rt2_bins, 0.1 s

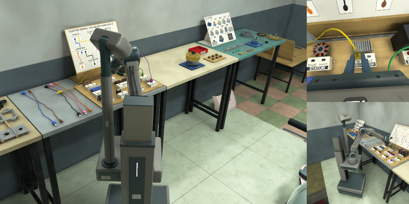R 633 246 930, 48 42 -77, 67 -74 1, 17. Base. Camera -1247 -33 1808, 86 -2 -50, 0 -100 4

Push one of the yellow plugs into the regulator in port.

0 128 128 128 128 128 128 255 128 128 128
